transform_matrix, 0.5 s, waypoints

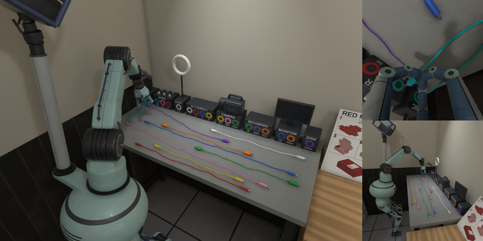R 548 300 59, 20 0 -98, -22 97 -5, 0, tips 0 -11 132, 2 2 131, -8 5 131. Base. Camera -436 -607 786, 70 46 -54, 52 -85 -4
matrix: -0.954 -0.220 0.202 0.548 -0.226 0.974 -0.003 0.300 -0.196 -0.049 -0.979 0.059; gripper: 0.000; thumb: 0.000 -0.011 0.132; index: 0.002 0.002 0.131; middle: -0.008 0.005 0.131
base: 0.000 0.000 0.000

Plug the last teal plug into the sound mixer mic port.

matrix: -0.954 -0.220 0.204 0.560 -0.224 0.974 0.001 0.300 -0.199 -0.045 -0.979 0.031; gripper: 0.005; thumb: 0.000 0.003 0.122; index: -0.016 -0.009 0.114; middle: 0.009 -0.005 0.116
